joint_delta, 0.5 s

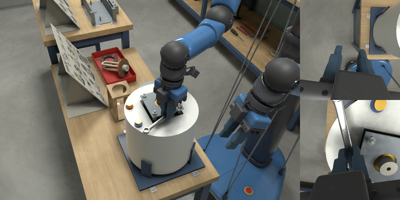R joints -25 29 75 -1 -101 12, 565 11 1014, 5 1 -100, 22 -97 0, 13. L joints 6 6 118 9 -103 -21, 517 227 1083, 36 -12 -93, -32 -95 0, 30. Torso joints 836. Base. Camera 955 527 1691, -38 -61 -69, -85 52 1

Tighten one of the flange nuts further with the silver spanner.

R557540468505488348487 L500501498500500500500 B500500500
